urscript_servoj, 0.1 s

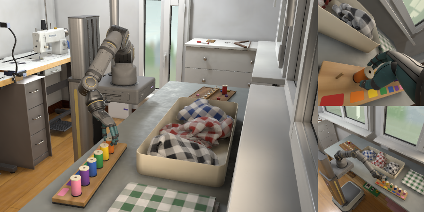R joints 70 58 -20 69 71 46 -94, 235 -552 72, 4 -3 -100, 85 -52 5, 41, tips 12 13 105, 20 66 106, 5 65 105. Torso joints 553. Base. Camera 723 -1545 580, -28 91 -32, 95 30 2
servoj([1.2211, 1.0174, -0.3437, 1.2126, 1.2424, 0.8075, -1.6489])
rq_move(127)
set_thumb([0.012, 0.013, 0.105])
set_index([0.020, 0.066, 0.106])
set_middle([0.005, 0.065, 0.105])
set_torso([0.553])
set_base([0.000, 0.000, 0.0000])

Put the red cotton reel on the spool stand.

servoj([1.1830, 0.9286, -0.3754, 1.2561, 1.1902, 0.8400, -1.5866])
rq_move(107)
set_thumb([0.013, 0.009, 0.105])
set_index([0.020, 0.069, 0.106])
set_middle([0.005, 0.069, 0.105])
set_base([0.000, 0.000, -0.0001])
